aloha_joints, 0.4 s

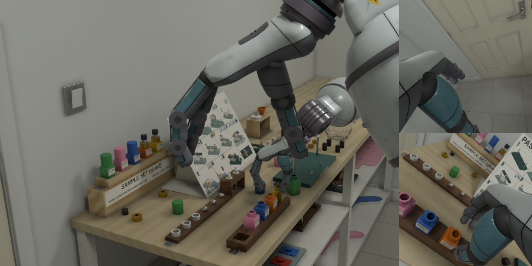R joints 103 88 -81 135 47 -74 78, 567 -415 96, -1 0 -100, 92 -39 0, 46, tips 21 25 153, 33 91 155, 9 91 155. L joints 117 55 -35 99 70 -112 29, 700 398 517, 0 0 -100, -100 0 0, 119, tips 21 14 152, 30 -130 154, 6 -130 154. Torso joints 397. Base. Camera 731 994 733, 4 -95 -31, -100 -3 -3
[2.039, 0.959, -0.612, 1.725, 1.222, -1.952, 0.511, 1.00, 0.021, 0.014, 0.152, 0.030, -0.130, 0.154, 0.006, -0.130, 0.154, 1.794, 1.539, -1.422, 2.365, 0.822, -1.292, 1.355, 0.38, 0.021, 0.025, 0.153, 0.033, 0.091, 0.155, 0.009, 0.091, 0.155, 0.397, 0.000, 0.000, 0.000]

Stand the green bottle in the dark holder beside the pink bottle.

[2.037, 0.959, -0.613, 1.722, 1.221, -1.950, 0.509, 1.00, 0.021, 0.014, 0.152, 0.030, -0.130, 0.154, 0.006, -0.130, 0.154, 1.760, 1.799, -1.374, 2.290, 1.192, -0.864, 0.598, 0.42, 0.021, 0.023, 0.153, 0.033, 0.093, 0.155, 0.009, 0.093, 0.155, 0.397, 0.000, 0.000, 0.000]
